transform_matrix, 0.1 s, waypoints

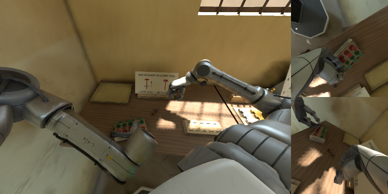R 419 -468 918, -8 8 -99, 72 70 0, 5, tips 17 36 122, 19 66 124, 7 47 80, -11 44 71. L 401 -183 920, 84 -49 -25, 18 -19 97, 3, tips 17 -38 134, 25 -59 135, 7 -56 135, -11 -47 60. Base. Head -34 43. Camera 122 -51 1386, 60 -41 -68, -57 -82 0
right matrix: -0.695 0.715 -0.076 0.419 0.711 0.699 0.079 -0.468 0.110 0.001 -0.994 0.918; gripper: 0.005; thumb: 0.017 0.036 0.122; index: 0.019 0.066 0.124; middle: 0.007 0.047 0.080; ring: -0.011 0.044 0.071
left matrix: 0.517 0.177 0.838 0.401 0.853 -0.187 -0.487 -0.183 0.070 0.966 -0.248 0.920; gripper: 0.003; thumb: 0.017 -0.038 0.134; index: 0.025 -0.059 0.135; middle: 0.007 -0.056 0.135; ring: -0.011 -0.047 0.060
base: 0.000 0.000 0.000
head: -0.601 0.750

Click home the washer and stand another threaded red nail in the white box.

right matrix: -0.695 0.715 -0.076 0.419 0.711 0.699 0.080 -0.468 0.110 0.001 -0.994 0.918; thumb: 0.017 0.035 0.122; middle: 0.007 0.047 0.079; ring: -0.011 0.043 0.071
left matrix: 0.517 0.178 0.838 0.401 0.853 -0.187 -0.487 -0.182 0.070 0.966 -0.248 0.918; gripper: 0.000; thumb: 0.014 -0.050 0.130; index: 0.024 -0.055 0.133; middle: 0.006 -0.048 0.131
head: -0.594 0.749
